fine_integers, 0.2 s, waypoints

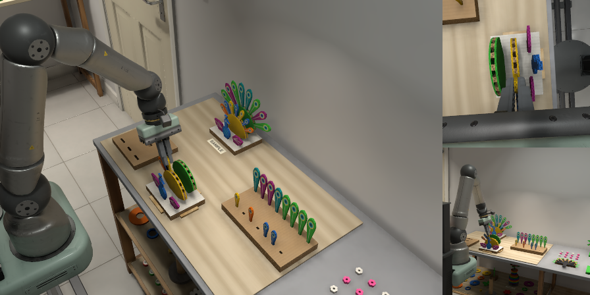R 414 -13 131, -1 -33 -94, -100 1 0, 5. Camera 12 -855 971, 43 62 -65, 82 -58 0
41388,-1253,13113,20289,-20492,3393,452

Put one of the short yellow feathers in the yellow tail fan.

41389,-1268,13095,20285,-20492,3397,1852
